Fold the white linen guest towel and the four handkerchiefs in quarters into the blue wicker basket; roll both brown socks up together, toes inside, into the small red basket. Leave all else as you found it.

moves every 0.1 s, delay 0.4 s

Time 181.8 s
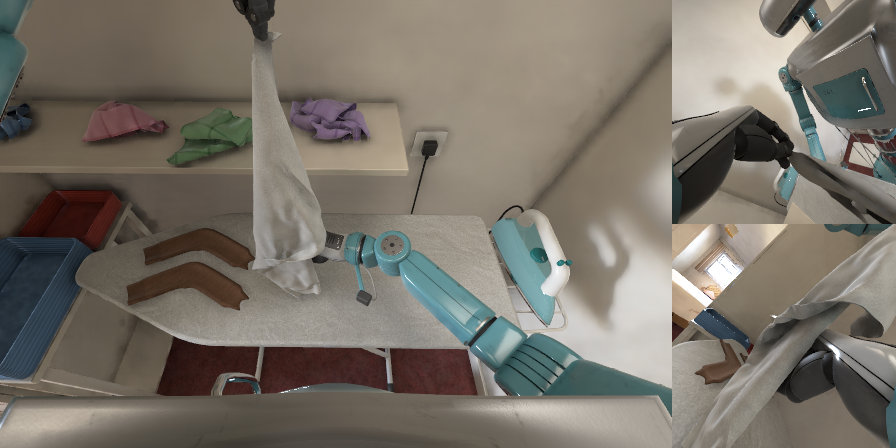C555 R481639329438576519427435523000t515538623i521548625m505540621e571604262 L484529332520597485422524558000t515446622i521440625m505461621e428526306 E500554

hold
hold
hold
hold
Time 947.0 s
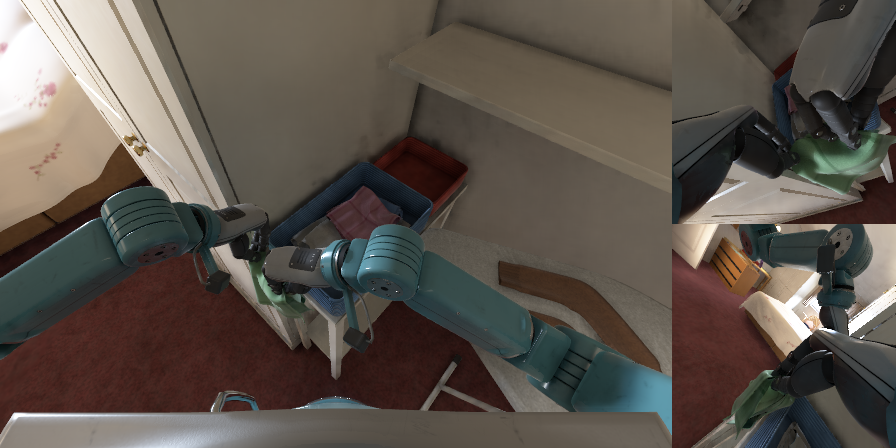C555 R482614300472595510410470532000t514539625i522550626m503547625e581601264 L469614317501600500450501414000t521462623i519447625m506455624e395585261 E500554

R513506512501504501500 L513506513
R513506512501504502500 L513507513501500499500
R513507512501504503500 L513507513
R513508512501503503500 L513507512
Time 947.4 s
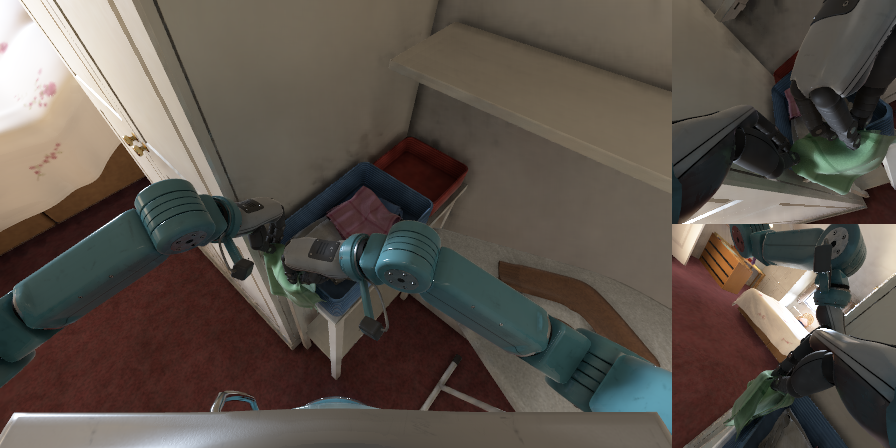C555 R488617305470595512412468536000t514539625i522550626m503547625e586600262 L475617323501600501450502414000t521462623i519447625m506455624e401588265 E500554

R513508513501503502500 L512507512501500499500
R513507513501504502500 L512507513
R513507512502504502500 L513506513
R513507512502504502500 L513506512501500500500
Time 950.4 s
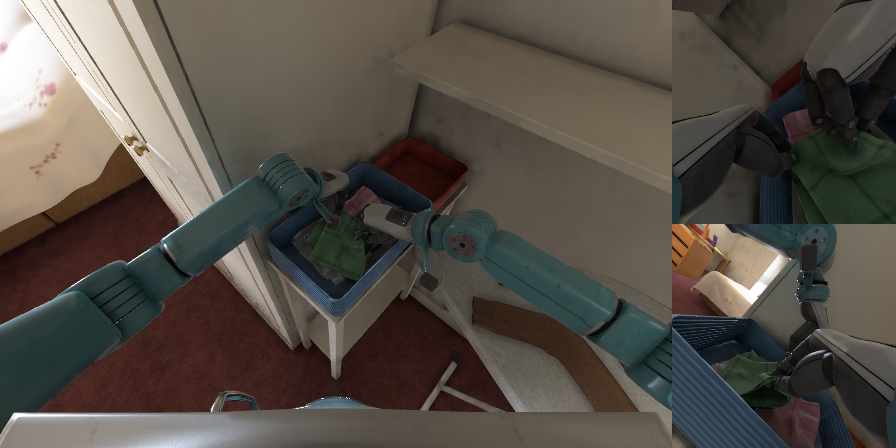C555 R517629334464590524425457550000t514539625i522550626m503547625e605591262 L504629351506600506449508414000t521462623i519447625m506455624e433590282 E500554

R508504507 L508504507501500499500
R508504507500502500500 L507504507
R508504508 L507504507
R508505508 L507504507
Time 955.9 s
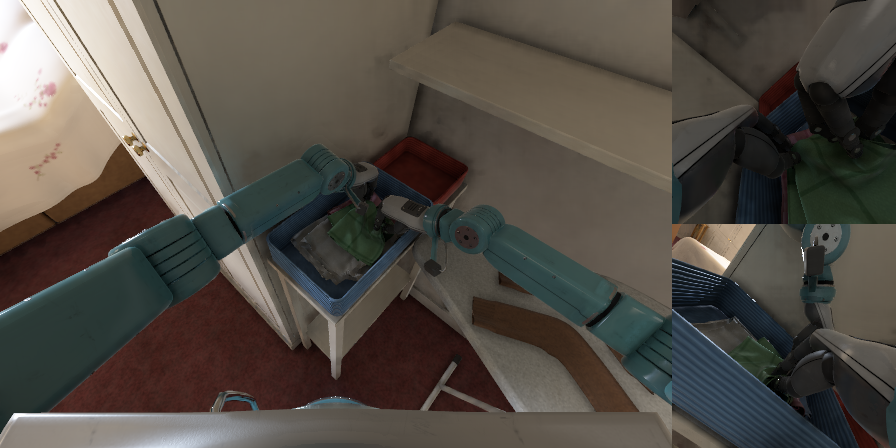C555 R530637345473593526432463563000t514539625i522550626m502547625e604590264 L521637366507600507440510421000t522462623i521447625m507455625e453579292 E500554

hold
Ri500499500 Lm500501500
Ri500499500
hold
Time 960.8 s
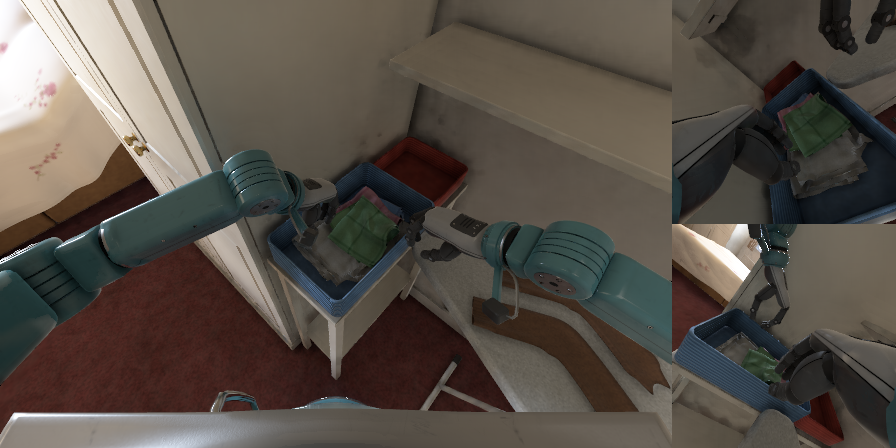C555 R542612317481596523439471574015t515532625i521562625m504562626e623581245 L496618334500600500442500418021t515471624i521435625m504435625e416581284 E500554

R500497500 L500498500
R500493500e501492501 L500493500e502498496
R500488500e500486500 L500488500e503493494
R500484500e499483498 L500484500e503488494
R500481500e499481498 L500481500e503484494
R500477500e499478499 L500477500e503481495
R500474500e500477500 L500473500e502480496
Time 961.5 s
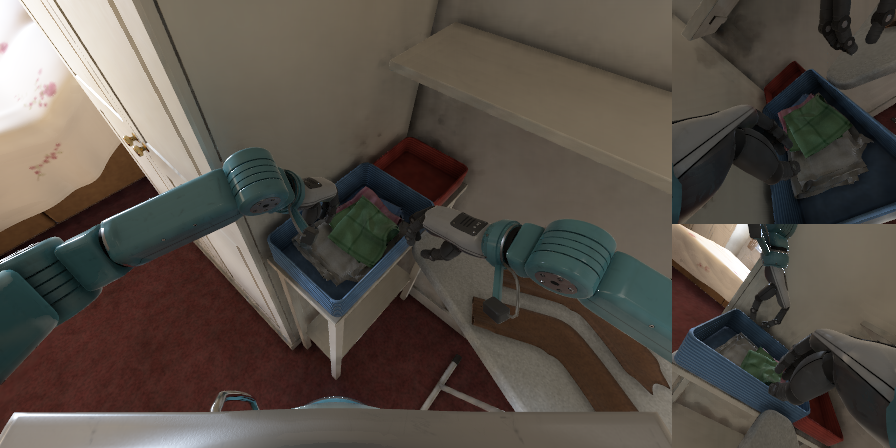C555 R541611317481596522439471574015t515532625i521562625m504562626e623581245 L496618334500600500442500418021t515471624i521435625m504435625e417581284 E500554

R500475500e500478500 L500475500e502480497
R500477500e500479499 L500477500e502481497
R500479500e499480499 L500479500e502481497
R500481500e499480499 L500481500e501481496
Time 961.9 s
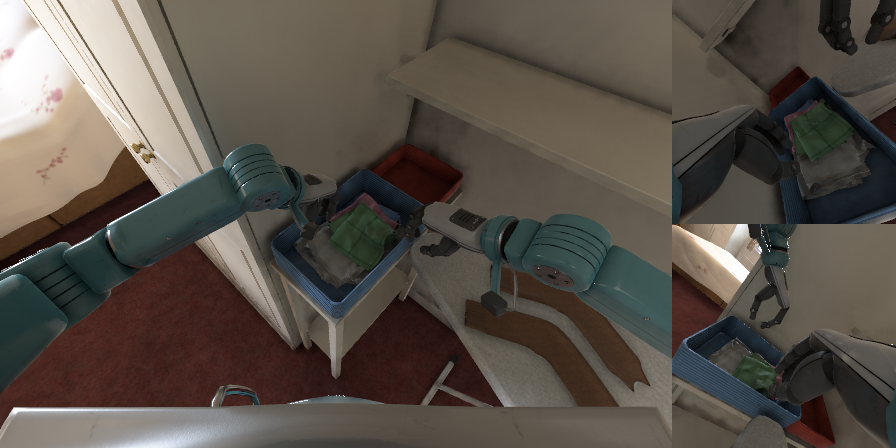C555 R541611319481596523439471574015t515532625i521562625m504562626e622581247 L496618336500600500442500418021t515471624i521435625m504435625e418583284 E500554

R500480500e499479499 L500480500e501481496
R500479500e500479499 L500478500e502480497
R500480500e500479499 L500480500e501480497
R500479500e499479499 L500480500e501481497
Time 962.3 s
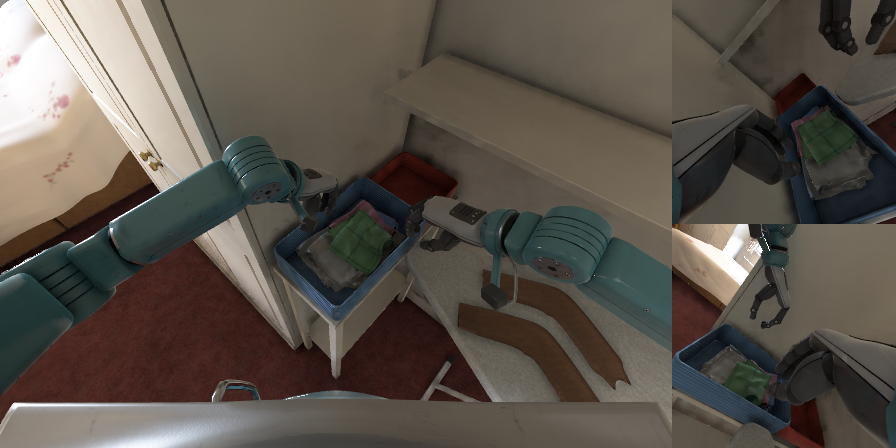C555 R541610321481596523439471574015t515532625i521562625m504562626e622579248 L496616338500600500442500418021t515471624i521435625m504435625e419582284 E500554

R500478500e499479499 L500479500e502480497
R500478500e500478499 L500478500e501480498
R500480500e500479499 L500479500e501480498
R501479500e500480499 L500480500e501481498
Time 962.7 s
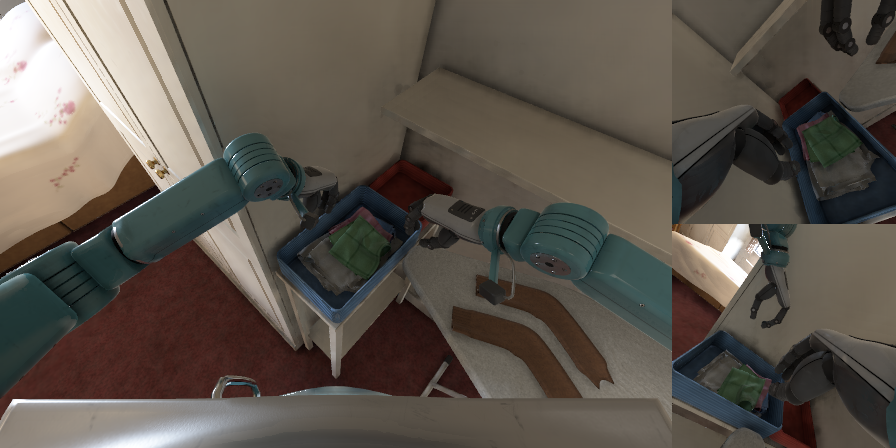C555 R541610322481596522439471574015t515532625i521562625m504562626e622579249 L496616339500600500442500418021t515471624i521435625m504435625e420583284 E500554

R500480500e499481499 L500481500e501482498
R500481500e499480500 L500480500e502482498
R500481500e500480500 L501480500e502481498
R500480500e500480500 L501481500e501481498
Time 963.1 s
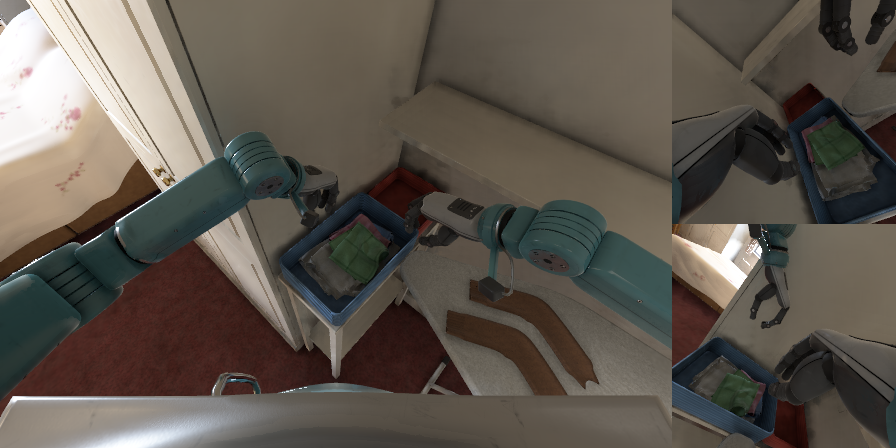C555 R541610323481596523439471574015t515532625i521562625m504562626e622580250 L496616340500600500442500418021t515471624i521435625m504435625e421583285 E500554

R500481500e499480500 L500481500e501482497
R500480500e499480500 L500479500e501482497
R500480500e499480500 L500480500e501482498
R500480500e500480500 L500480500e501482498
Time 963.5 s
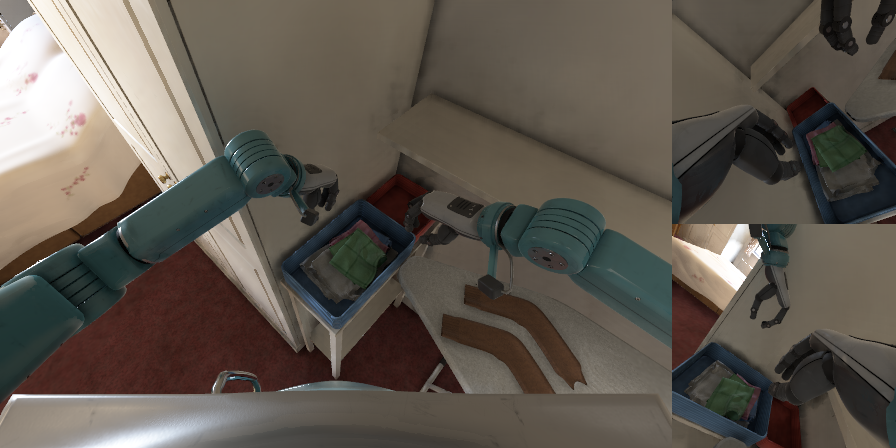C555 R542610324481596523439471574015t515532625i521562625m504562626e622581251 L496616341500600500442500418021t515471624i521435625m504435625e422585285 E500554

R500480500e500480500 L500480500e502483497
R500482500e499481499 L500482500e502483497
R500486500e498482498 L500487500e502484496
R500491500e499488498 L500491500e502490496
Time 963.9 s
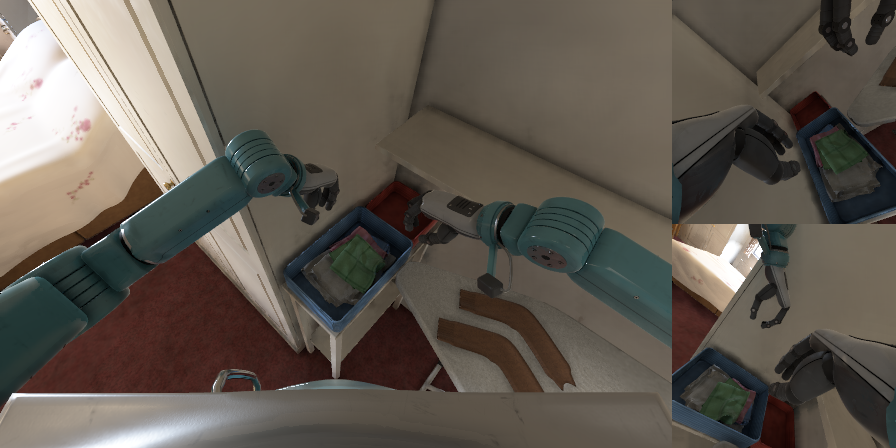C555 R542610324481596522439471574015t515532625i521562625m504562626e621581251 L496617342500600500442500418021t515471624i521435625m504435625e423586284 E500554

R500496500e499495499 Le502497497
Re500499500 L500499500
hold
hold
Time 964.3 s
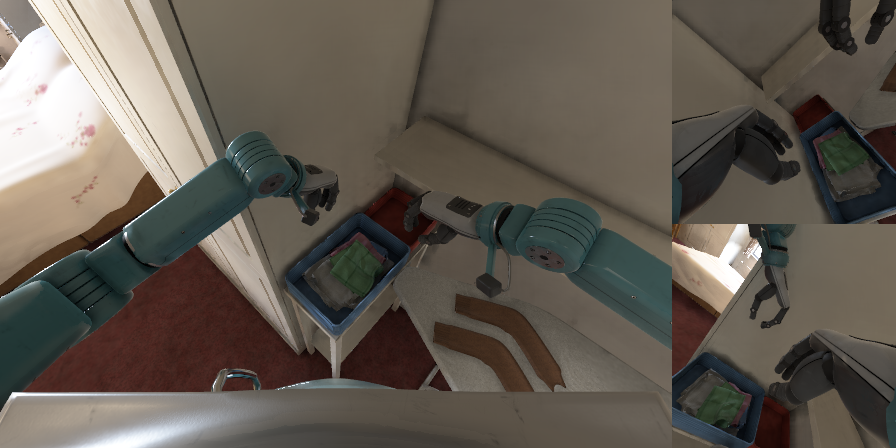C555 R542611325481596523439471574015t515532625i521562625m504562626e621580251 L496617342500600500442500418021t515471624i521435625m504435625e423586283 E500554

hold
R503499500500501500500 L495501496500501500500
R506498501499503499500 L489502492500503500500
R510496501498504499500 L482504488500504500500
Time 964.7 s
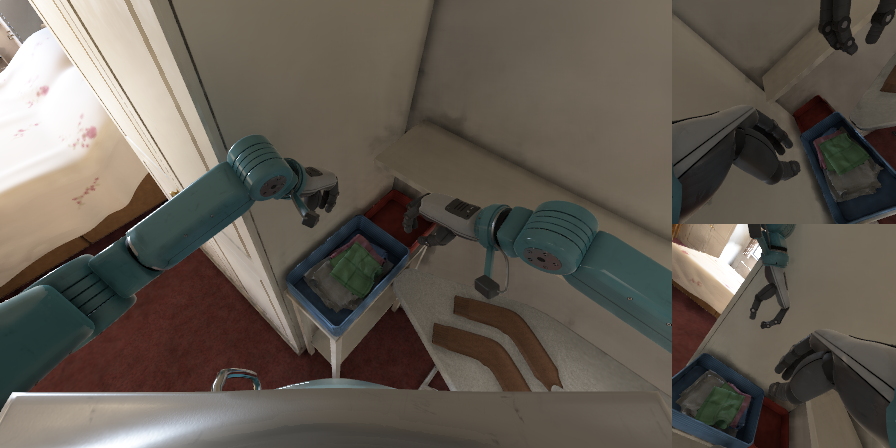C555 R542612325481596522439471574015t515532625i521562625m504562626e621582250 L496619342500600500442500418021t515471624i521435625m504435625e424588282 E500554

R514495502498505499500 L476505484500504500500
R517495502498506499500 L472507479500505499500
R519494502498507498500 L469507477500507499500
R520494503497508498500 L467508476500507500500
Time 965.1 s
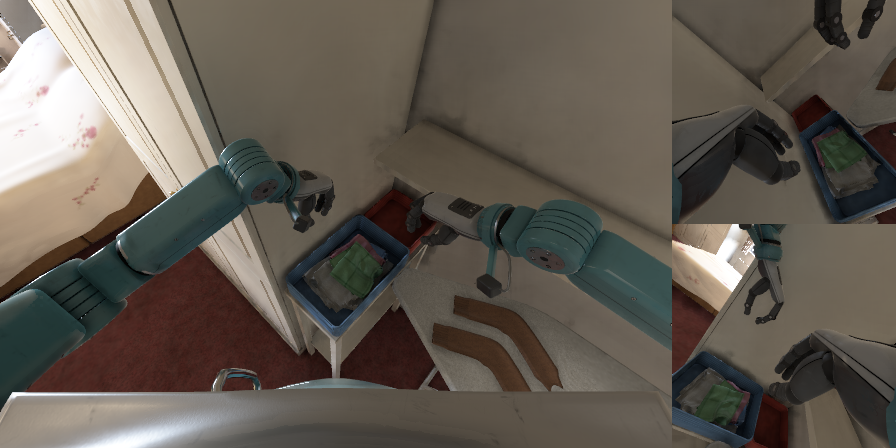C555 R543612325482596522441472576015t515532625i521562625m504562626e621581250 L493619340500600500440500420021t515471624i521435625m504435625e421588281 E500554

R520494503497508498500 L466508477500507500500
R520494503497507498500 L466508477499507500500
R521494503497507498500 L467508476499506500500
R521494503497507498500 L467508476500506500500
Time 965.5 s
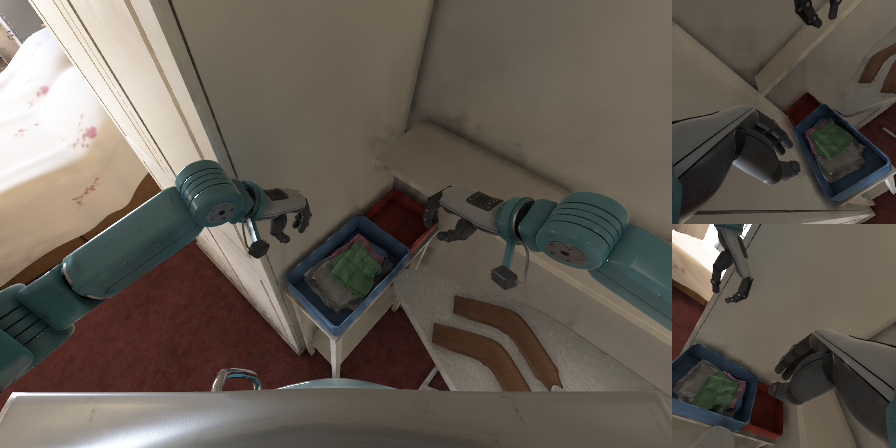C555 R551610326486597520448475582015t515532625i521562625m504562626e624578249 L481622331501600501433501425021t515471624i521435625m504435625e408588272 E500554

R520495502498507498500 L467508477500507500500
R518495502498507499500 L470507479499506500500
R515495502498506499500 L475506482499505500500
R512496502498504499500 L481505486500504500500
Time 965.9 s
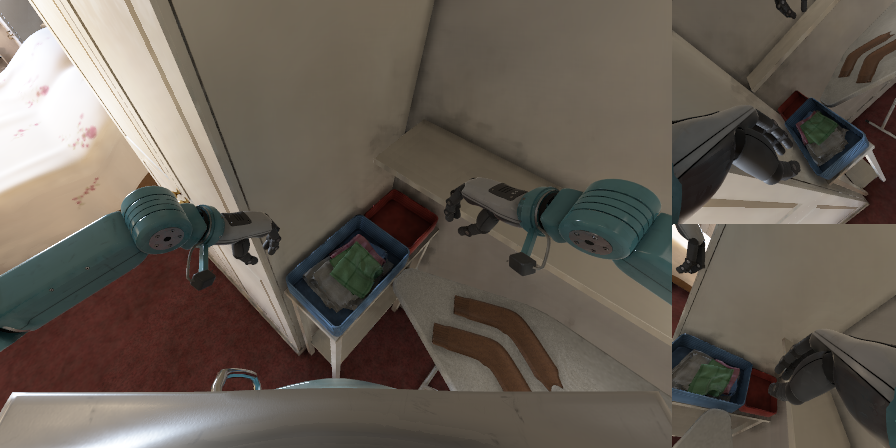C555 R561607327491598517457481588015t515532625i521562625m504562626e628574248 L466626320501600500426501432021t515471624i521435625m504435625e393583261 E500554

R509498502499503499500 L486504491500503500500
R505499501 L493502495
hold
hold
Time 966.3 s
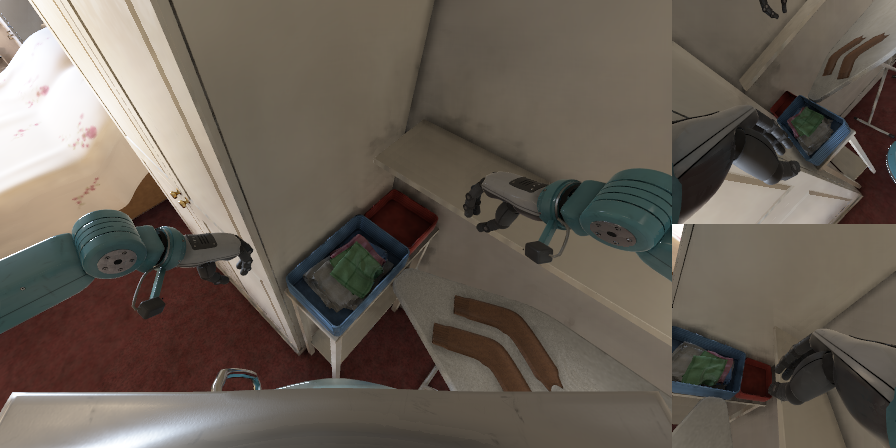C555 R568605328494599515465484592015t515532625i521562625m504562626e630569247 L454629311501600500421501439021t515471624i521435625m504435625e381573251 E500554

hold
B498497496
B493489486
B485479473
L504499498500500501500 B478470460
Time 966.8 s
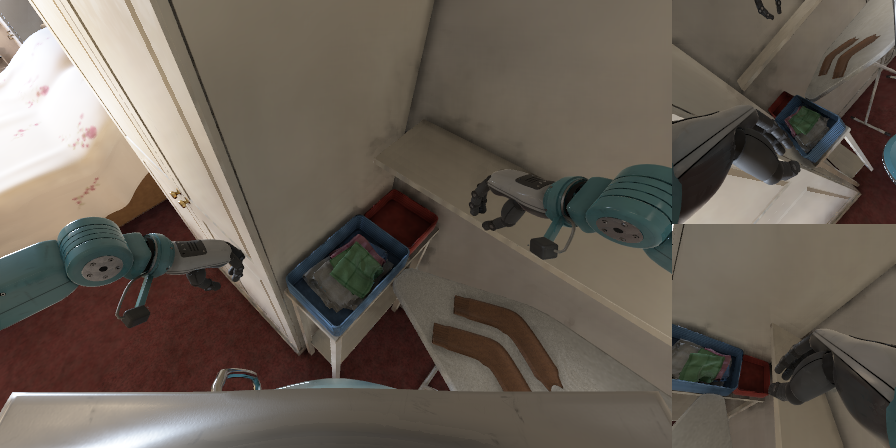C555 R570604328495599514467485593015t515532625i521562625m504562626e631568246 L451629309501600500420501441021t515471624i521435625m504435625e379570248 E500554

B472461448
B467455440
B464453436
B464453435
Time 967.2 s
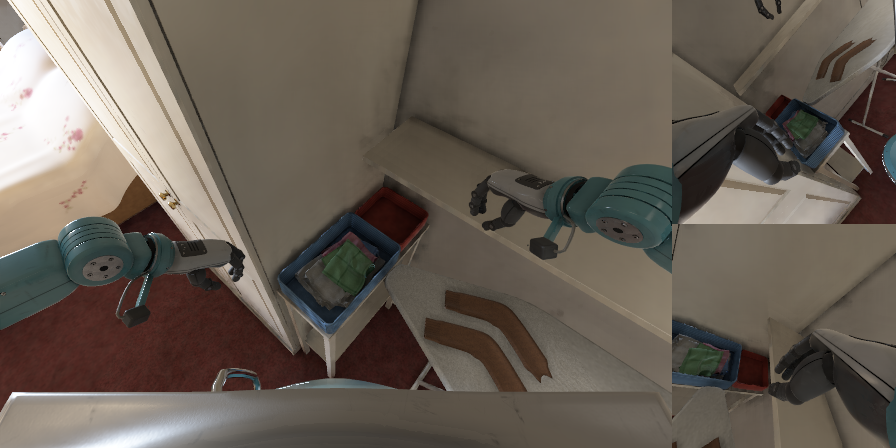C555 R570604328496599514467485593015t515532625i521562625m504562626e632568245 L452630309501600500420501441021t515471624i521435625m504435625e380570247 E500554

B466454438
B469458443
B473465451
B480473463
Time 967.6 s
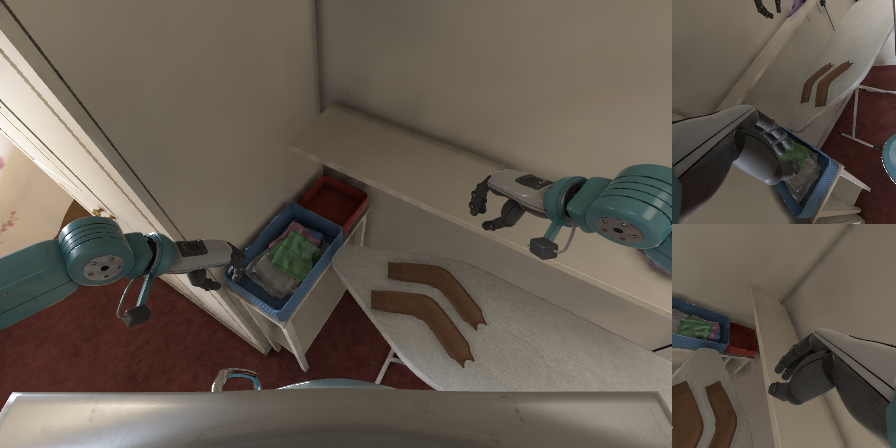C555 R570605328495599514467485593015t515532625i521562625m504562626e630568246 L451630309500600500420500440021t515471624i521435625m504435625e378570248 E500554

B488482476
B495492489
B499493494
B501484488
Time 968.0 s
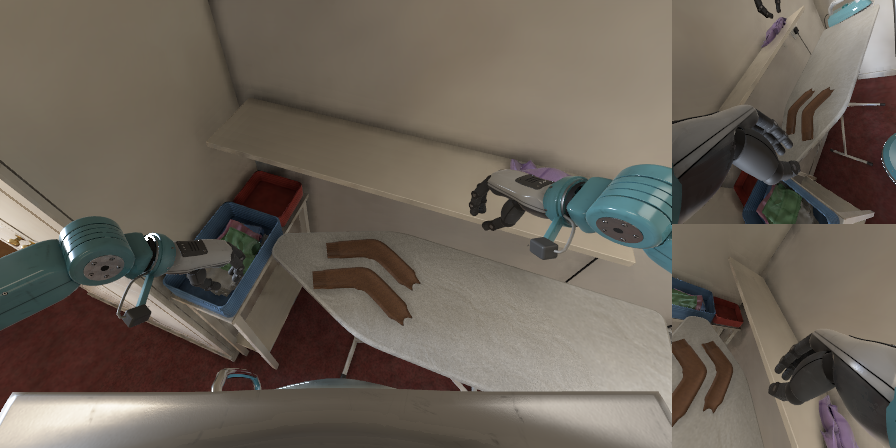C555 R569605328495599514467485593015t515532625i521562625m504562626e630568247 L451629310500600500420500440021t515471624i521435625m504435625e378570248 E500554

B501471478
B500458468
B499448461
B499442456
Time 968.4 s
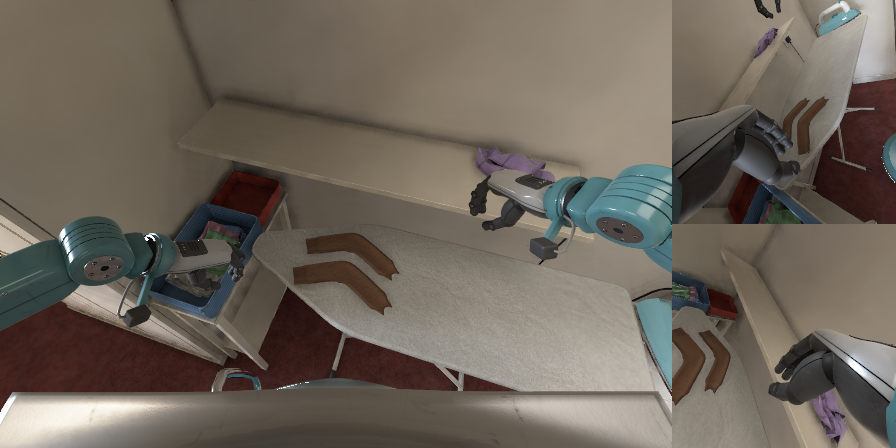C555 R570604328495599514467485593015t515532625i521562625m504562626e631568246 L451630310500600500420500440021t515471624i521435625m504435625e379570248 E500554

B499440453
B498439453
B498441455
B499447458
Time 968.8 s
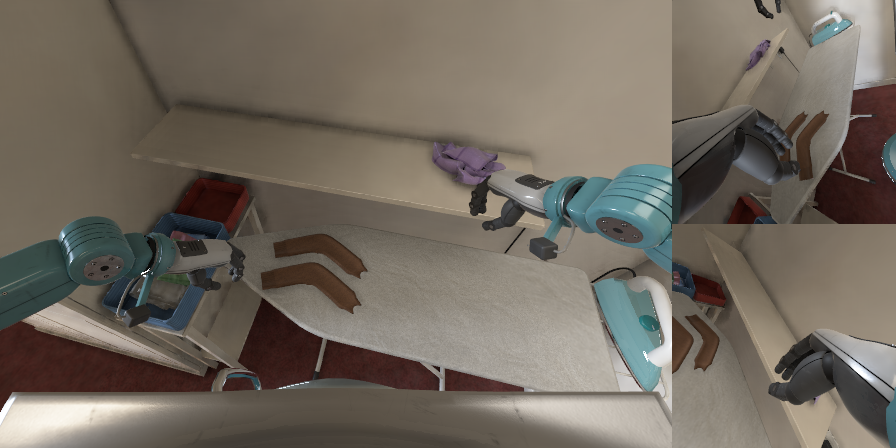C555 R570604328495599514467485593015t515532625i521562625m504562626e635568244 L451630310501600500420500441021t515471624i521435625m504435625e383570250 E500554

B500455464
B500465472
B500476482
B500489491
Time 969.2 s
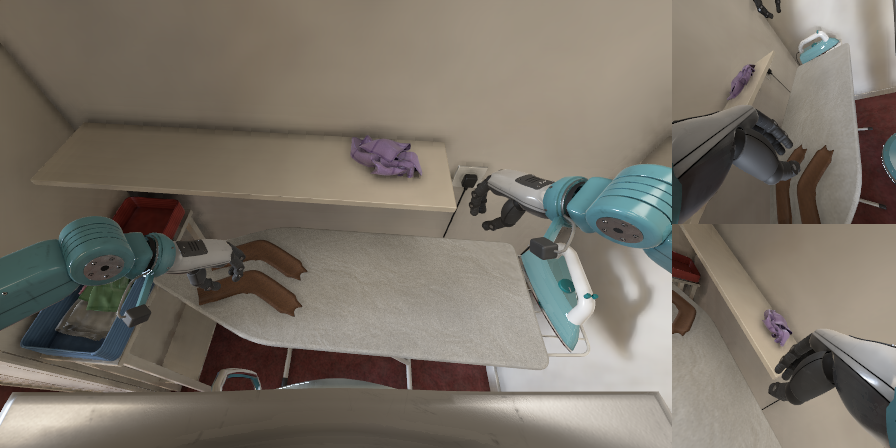C555 R570605328495599514467485593015t515532625i521562625m504562626e631568246 L451630309500600500420500440021t515471624i521435625m504435625e379570248 E500554

hold
hold
hold
hold
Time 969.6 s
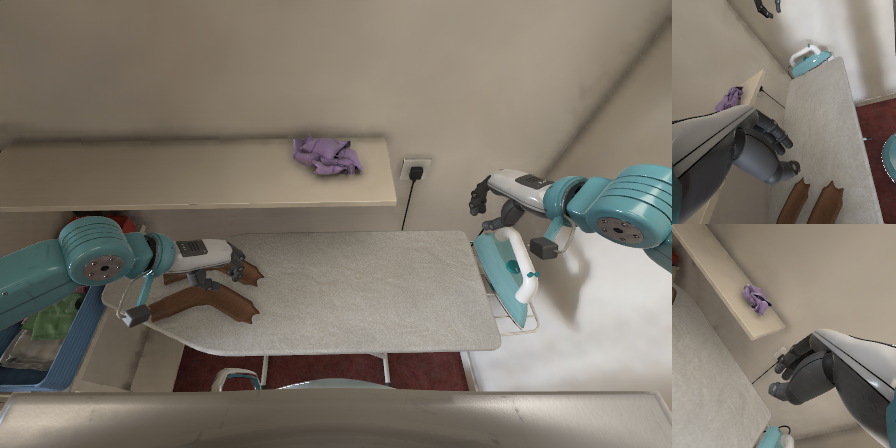C555 R569605328495599514467485593015t515532625i521562625m504562626e630568246 L451630309500600500420500440021t515471624i521435625m504435625e378570248 E500554

hold
R497500503501499501500t500496500i500503500m500503500 B500500500
R491499506503497502500t500491500i500509500m500509500
R485499510505494503500t500486500i500514500m500514500
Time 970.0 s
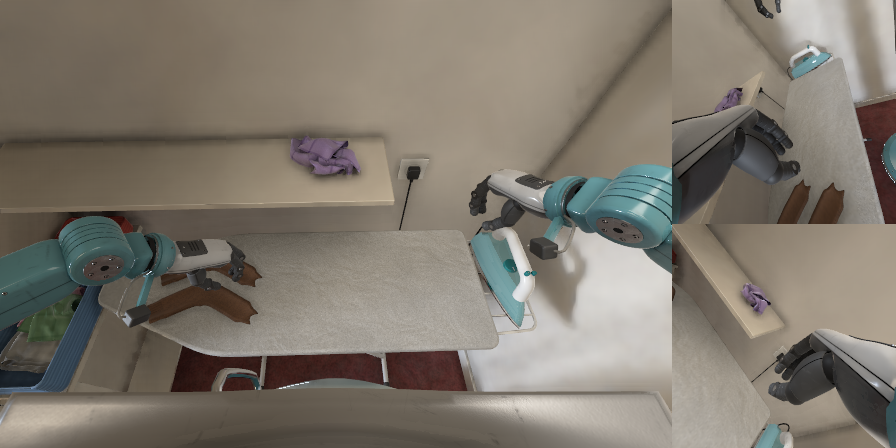C555 R570604328495599514467485593015t515532625i521562625m504562626e632568246 L451630310501600500420500440021t515471624i521435625m504435625e380570248 E500554

R482499513507493504500t500487500i500512500m500513500
R479499517508492505500
R477500519509490506500i500503500
R475500519509490506500
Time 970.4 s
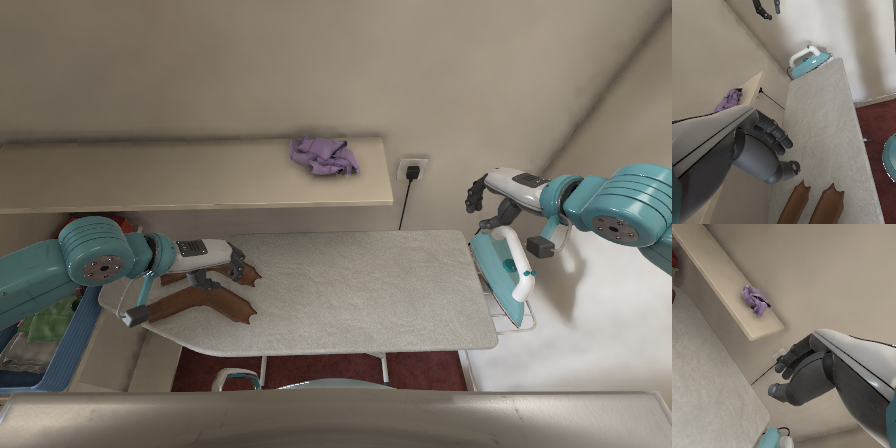C555 R568604329494599515466483592018t515530625i521564625m504563626e629570247 L451630310500600500420500440021t515471624i521435625m504435625e378570248 E500554

R474499519509490506500
R474500520509490506500
R476501520510490506500
R476500520510490506500
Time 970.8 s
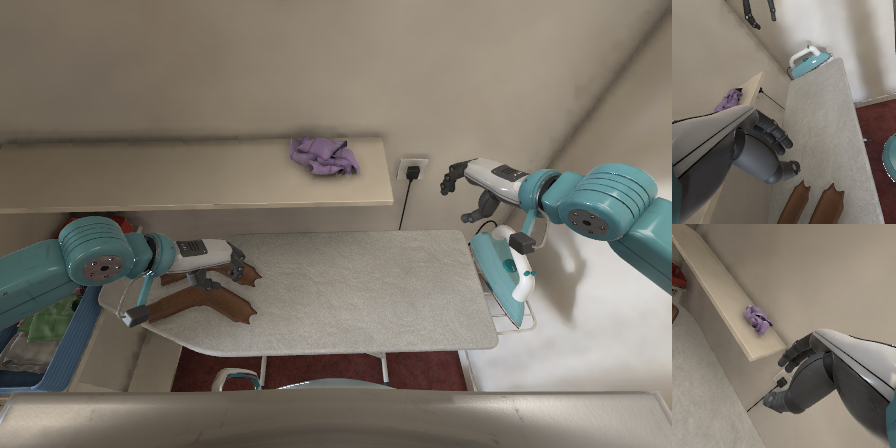C555 R560604336485596524457472586046t515517625i521577625m504578626e625575251 L451630310500600500420500440021t515471624i521435625m504435625e378570248 E500554

R476500520509490506500
R475501520508491506500
R475502520507493507500
R476502521506494507500
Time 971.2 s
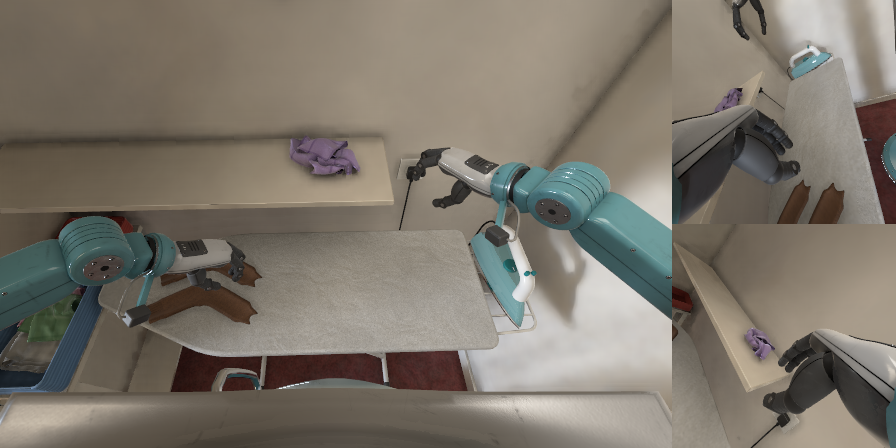C555 R547604346471589535447455572047t515516625i521577625m504578626e620580257 L451630310500600500420500440021t515471624i521435625m504435625e379570248 E500554

R476503521506494506500
R476504521506495506500
R476504521505495506500
R476505521505495506500
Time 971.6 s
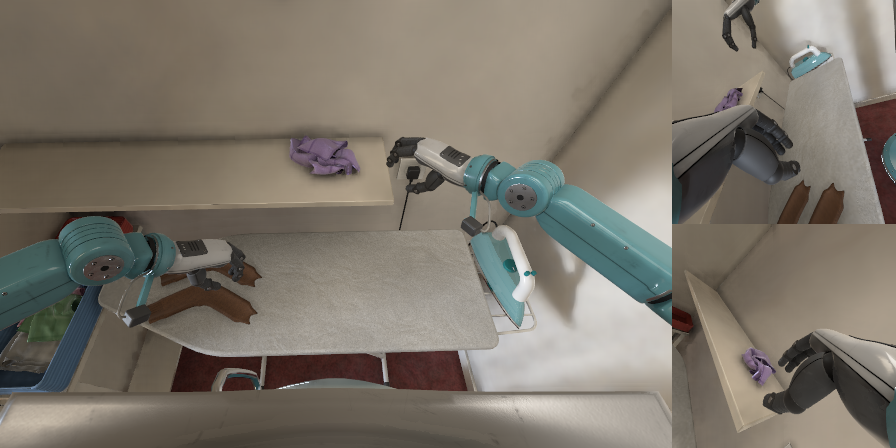C555 R535604355458581540443442558047t515516625i521577625m504578626e615581266 L451630310500600500420500440021t515471624i521435625m504435625e379570248 E500554

R476506521506495506500
R476507521506495506500
R476508521506495506500
R478508520505496505500
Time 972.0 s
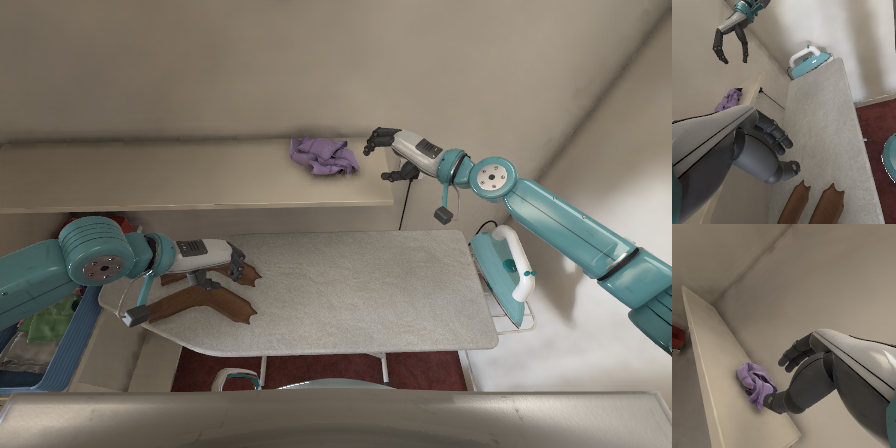C555 R526605363449574543444433549047t515516625i521577625m504578626e604584275 L451630310500600500420500440021t515471624i521435625m504435625e379570248 E500554

R482507517504497504500
R487505513503498503500
R491503508502498502500
R495501504501499501500
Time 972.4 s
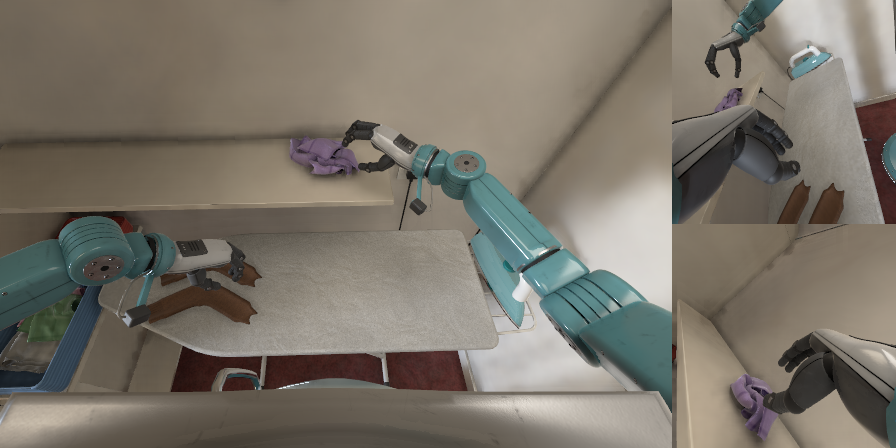C555 R514608374437564543448423538047t515516625i521577625m504578626e583591280 L451630310500600500420500440021t515471624i521435625m504435625e379570248 E500554

hold
hold
hold
R499501501
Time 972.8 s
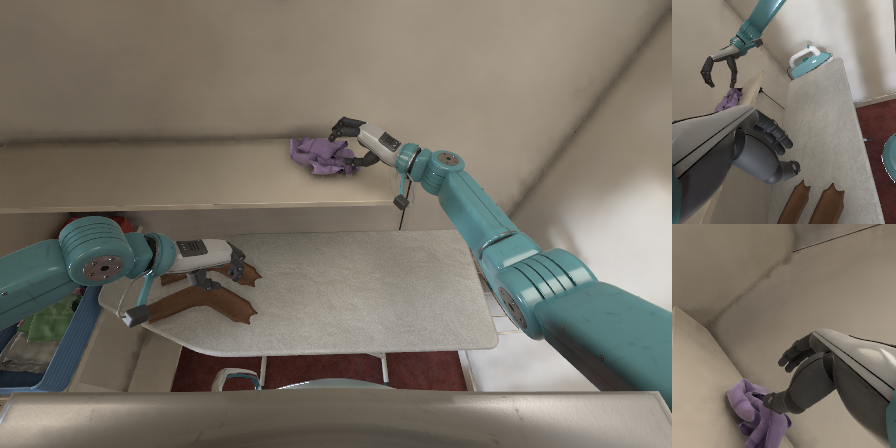C555 R507610379432559543451419532047t515516625i521577625m504578626e570588286 L451630310500600500420500440021t515471624i521435625m504435625e379570248 E500554

R496501502499501499500
R494500502499501498500
R492500502499501497500
R491500503498502497500
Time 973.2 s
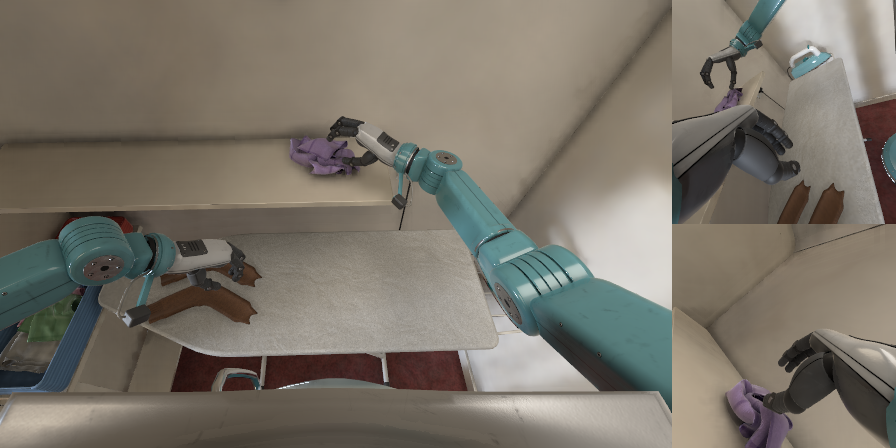C555 R506610380431558544451419532047t515516625i521577625m504578626e569588287 L451630310500600500420500440021t515471624i521435625m504435625e379570248 E500554

R491500504497502496500
R491501504497502496500
R492501503498502496500
R494502502498501496500
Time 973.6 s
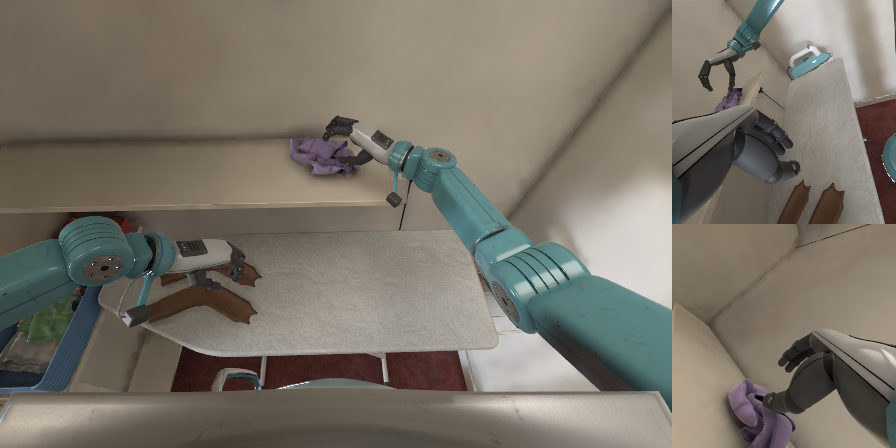C555 R504610381434561544449421534047t515516625i521577625m504578626e568587287 L451630310500600500420500440021t515471624i521435625m504435625e379570248 E500554

R496503502498501496500
R497504502498501498500
R497504501499501499500
R498506501
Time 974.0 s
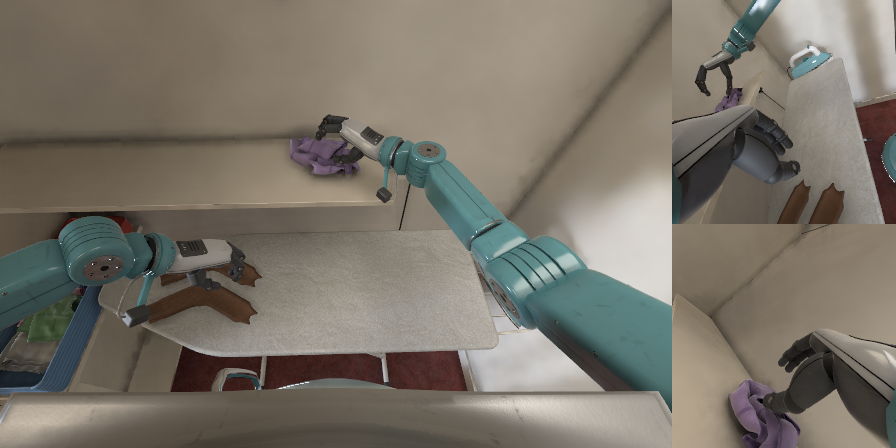C555 R500611382439567543445425538047t515516625i521577625m504578626e567586288 L451630310500600500420500440021t515471624i521435625m504435625e379570248 E500554

R499508501
R499508501
R499507500
R499506500
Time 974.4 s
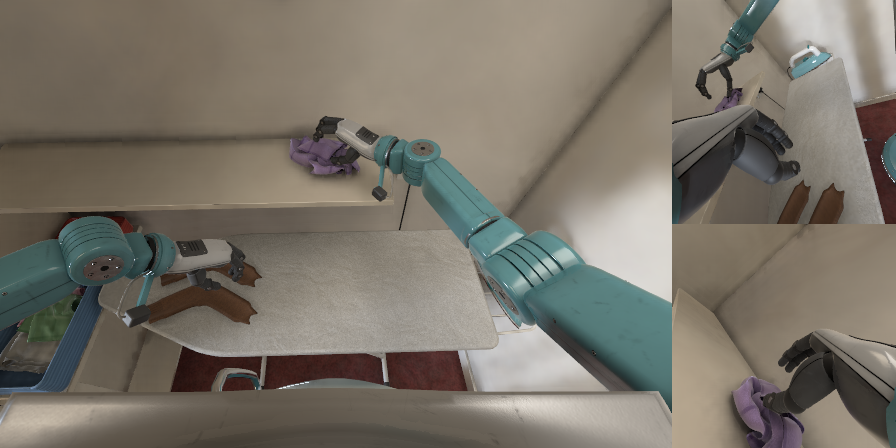C555 R499613383442569542444428541047t515516625i521577625m504578626e566585289 L451630310500600500420500440021t515471624i521435625m504435625e379570248 E500554

R500505500
hold
hold
hold
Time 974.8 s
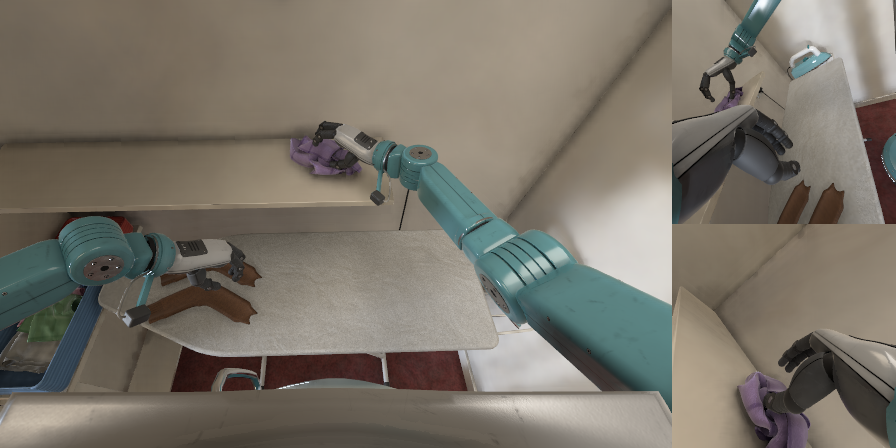C555 R499616383442569542444428540047t515516625i521577625m504578626e564585290 L451630310500600500420500440021t515471624i521435625m504435625e379570248 E500554

R500500501
R499500502500501500500
R497500503500503500500
R497501503500504500500
R497500503500504501500
R497500505500505501500
